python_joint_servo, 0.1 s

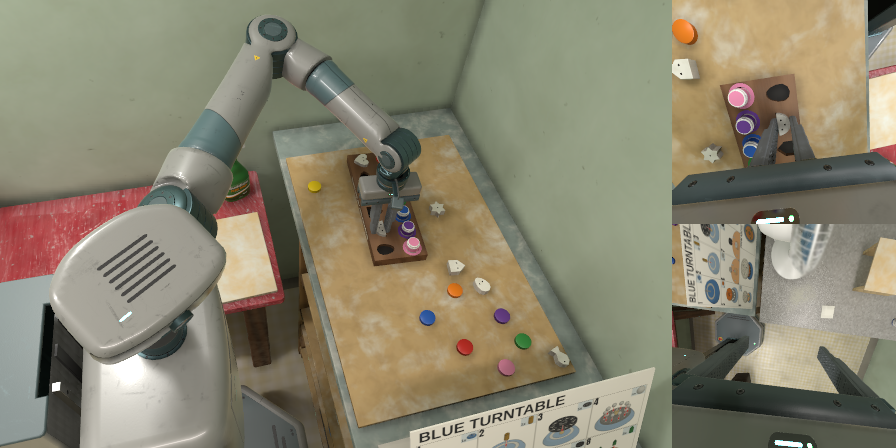R joints 14 134 11 97 138 -106 13, 344 -495 1341, 0 0 -100, 0 -100 0, 128. L joints 111 61 -119 121 -87 76 -37, 503 344 911, 0 0 -100, -100 7 0, 22. Torso joints 667. Base. Camera 167 -302 1888, 19 56 -81, 97 -24 6
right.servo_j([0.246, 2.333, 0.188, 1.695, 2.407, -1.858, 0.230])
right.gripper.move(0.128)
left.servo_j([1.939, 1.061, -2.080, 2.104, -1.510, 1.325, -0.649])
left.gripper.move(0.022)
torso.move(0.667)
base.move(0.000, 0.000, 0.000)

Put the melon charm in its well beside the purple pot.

right.servo_j([0.245, 2.334, 0.188, 1.695, 2.407, -1.858, 0.229])
left.servo_j([1.938, 1.061, -2.081, 2.102, -1.510, 1.324, -0.650])
left.gripper.move(0.032)
